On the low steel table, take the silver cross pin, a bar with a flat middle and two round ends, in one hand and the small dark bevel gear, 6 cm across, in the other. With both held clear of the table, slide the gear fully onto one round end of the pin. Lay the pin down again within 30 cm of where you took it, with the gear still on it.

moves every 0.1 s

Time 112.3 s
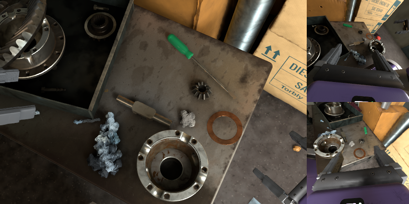C567 R560665291452550572570473566094e594563232 L436650319578552535550481416094e408549281

hold
R499501503 L503502501500502501500
R496502507499501500495 L509505503501504501493
R492505516497503501500 L517509506502508503500
R489508525495505501496 L525515509502512505488
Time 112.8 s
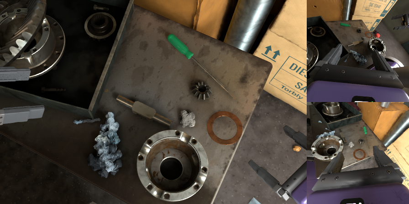C567 R558667296453551572572475564085e593564235 L441653321579554528542484411084e409550283

R486510531494507501500 L532518511502514506500
R484511536493507501496 L534520511503516506494
R483512537493507501500 L535520511503517507500
R483512538493508501496 L535520512503516507495
R483511537493508501500 L534519512503516507500
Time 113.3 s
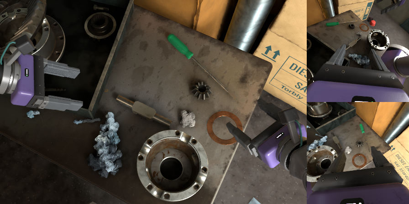C567 R549673317462560571581485556077e585569248 L460664327578563507514493401071e417557294

R482511537493508501500 L534520512503517507494
R483512537493508501500 L534521512503517507500
R483513537493507501495 L533520512503516507497
R484516536493507501500 L533521512503516506500
R484519535493508501496 L532523511503516506496
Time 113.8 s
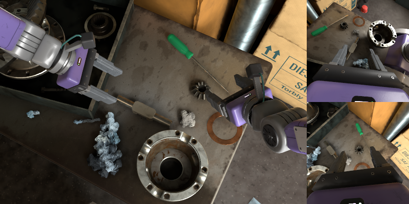C567 R540681337470568567589494546068e572576261 L479676333568572487482498402058e433566306

R486525531494507501500 L530528509503516507500
R489531525495506501500 L527534507504516507500
R493536517496505500500 L522541503503515506500
R496536511497504500500 L514545498502512505500
R499529506498503500500 L508539496502508504500
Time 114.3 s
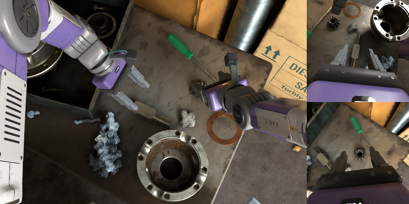C567 R535699348475574563593500537068e561593269 L491697335554580473457499410058e450583314

R500519503498502500500 L505526497502505502497
R500509502 L502514499501503501497
R501503501 L500505499500501501497
hold
hold
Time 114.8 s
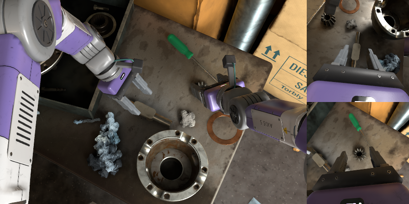C567 R535703349476574562593500536068e560599269 L492702334552581472453500412055e453589315

hold
hold
R499506502 L501506500
R498513504 L502513499
R497521506 L503522498
R496526508 L504527499
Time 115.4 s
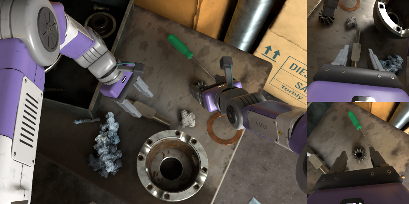C567 R534708351476574562593500536068e560606269 L493708334552581472453500412055e454594315

R498524506500501500500 L504525499
R499518504 L503518499
R500513502 L501513499501500500500
R499511501 L501511500
R500506501 L501506500
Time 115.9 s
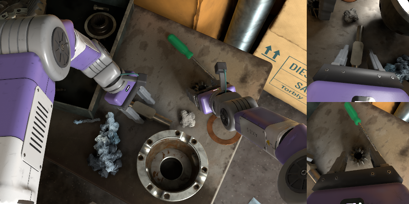C567 R533718353476575562594500535068e558619267 L494718333552581472453500412055e455604315

hold
hold
hold
R500500500500500500460 L500500500500500500460
R500500500500500500460 L500500500500500500460
R500500500500500500460 L500500500500500500460
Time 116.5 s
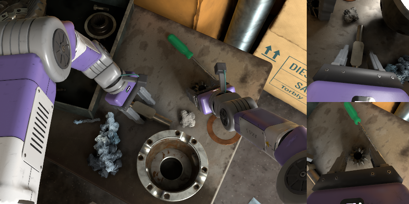C567 R533718353476574562593500535061e558620266 L494718333552581473453500412055e455605315

R499500500500500500460
R500500500500500500490 L500500500500500500460
R500500500500500500490 L500500500500500500465
R500500500500500500490
hold
R500499500 L500499500
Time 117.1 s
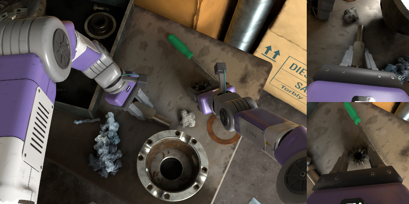C567 R533718353476574562593500535059e558620266 L494718333552581473453500412030e455604315

R501493500501500502500 L500494500500500499500
R503484499502500503500 L500486500499500498500
R506471498503500506500 L501471500499500497500
R508460497503500509500 L501459501498500496500
R509452496504499510500 L502452502497499494500
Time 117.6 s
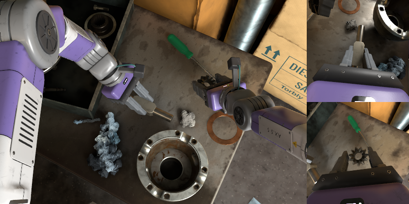C567 R536704352469569566593508535059e568612264 L494704333556578471453500411030e452595315

R508450495505499511500 L504452502495498490500
R504449492506500514500 L507459503494498487500
R501450489506500515500 L509468505493498486500
R497455487506499516500 L509473507493497485500
R493460486507499516500 L508476507493497485500
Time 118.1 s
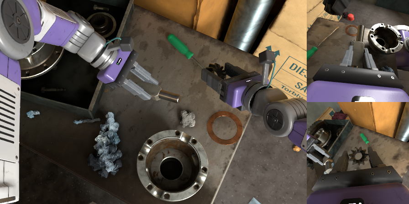C567 R537679346453551572588529538059e590610247 L498685336574557466458501409030e445589314

R491463484508500517500e522530462 L509477507493497485500
R488466483507500517500e515533464 L509477507494498485500
R488467483507500517500e509538465 L507477507494498485500
R489467483507500516500 L506480506494498487500
R489467483507499516500 L505485504496498491500
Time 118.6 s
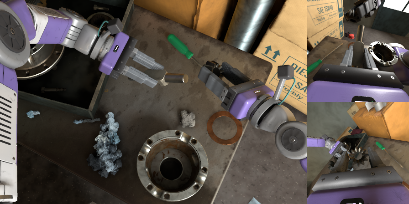C567 R531660337441524577576549543059e598626228 L503674340587532464462500408030e441597314

R488470484506499515500 L504490502498499494500
R484483490505500512500 L501495501499499497500
R480496498504500508500
R482505502502500504500
R488508503 L500499500500500499500
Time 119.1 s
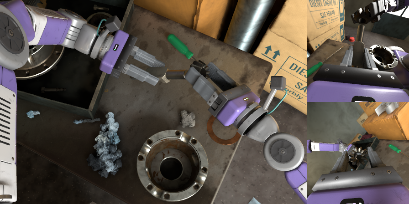C567 R522655334438509578567557547059e592642222 L503673340589529464463500407030e440598314

R494505502
L500499500
hold
hold
R496502500
R494504501500500501500
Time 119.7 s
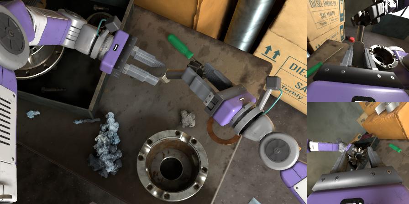C567 R521656335438509578567557547059e591643223 L503673340589528464463500407030e440599314

R492506502
R492507503
R489509504
R486511506
R484513506
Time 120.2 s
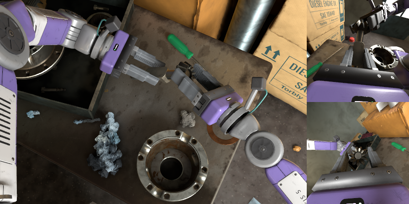C567 R515661337438509578567558547059e586647225 L503673340589528464463500407030e440598314

R484512506
R488510504
R493506503
R496502501
hold
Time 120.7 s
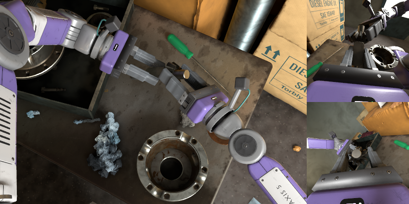C567 R509666339438509578567558547059e581651228 L503673340589528464463500407030e440598314

R499500500
hold
R500500500500499500525
hold
R499500500500500500500
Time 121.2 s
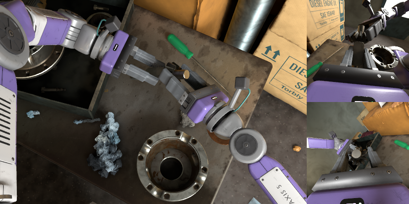C567 R509666339437509577567558547064e580652227 L503673340589528464463500407030e440598314

R499500500
hold
hold
R501500499
R505499495
